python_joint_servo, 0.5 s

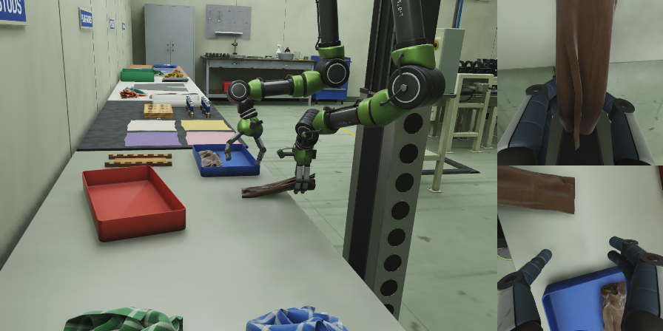R joints 2 -17 101 17 -110 -4, 330 -155 906, 25 32 -91, 97 -9 24, 85, tips 0 -52 145, 12 51 147, -12 50 147. L joints -61 -24 96 34 -42 122, 170 -17 846, 3 0 -100, -16 -99 0, 4, tips 0 12 146, 12 -12 148, -12 -8 146. Torso joints 830. Base. Camera 637 1257 1316, -22 -93 -29, -98 21 4
right.servo_j([0.043, -0.299, 1.759, 0.303, -1.919, -0.075])
right.gripper.move(0.085)
right.move_thumb(0.000, -0.052, 0.145)
right.move_index(0.012, 0.051, 0.147)
right.move_middle(-0.012, 0.050, 0.147)
left.servo_j([-1.065, -0.426, 1.669, 0.590, -0.738, 2.124])
left.gripper.move(0.004)
left.move_thumb(0.000, 0.012, 0.146)
left.move_index(0.012, -0.012, 0.148)
left.move_middle(-0.012, -0.008, 0.146)
torso.move(0.830)
base.move(0.000, 0.000, 0.000)

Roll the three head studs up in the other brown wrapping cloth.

right.move_index(0.012, 0.051, 0.146)
left.servo_j([-0.872, -0.497, 1.711, 0.727, -0.910, 1.639])
left.gripper.move(0.000)
left.move_thumb(0.000, 0.008, 0.145)
left.move_index(0.012, -0.008, 0.147)
left.move_middle(-0.012, -0.007, 0.146)
